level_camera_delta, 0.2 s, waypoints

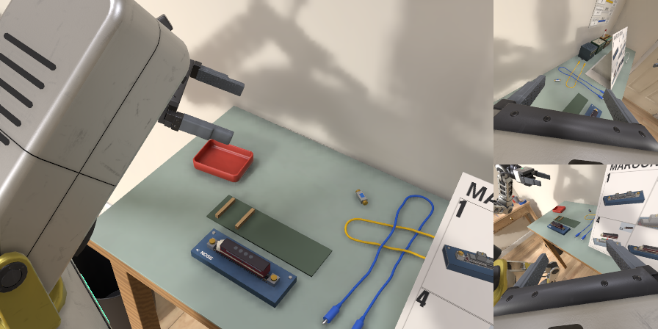R 150 560 204, -14 41 90, 99 1 15, 110. L -41 519 666, 92 37 -13, -12 -3 -99, 110. Base. Camera 759, -2 69 73, 100 3 0

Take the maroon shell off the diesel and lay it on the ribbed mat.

R499499501500500500500 L497499499500500500500 B499499501
